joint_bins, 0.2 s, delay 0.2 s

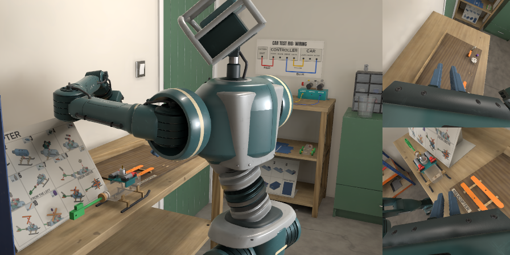R joints 65 52 -73 128 -100 52 -7, 379 -37 983, 15 69 -71, 98 -21 1, 12. L joints 95 21 -88 74 -77 50 -12, 607 -39 1092, 32 -64 -69, -89 -45 1, 19. Torso joints 407. Base. Camera -646 951 1423, 64 -73 -24, -75 -66 2

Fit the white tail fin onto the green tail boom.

128 128 128 128 128 128 129 29 128 129 128 129 128 128 128 45 128 125 110 118
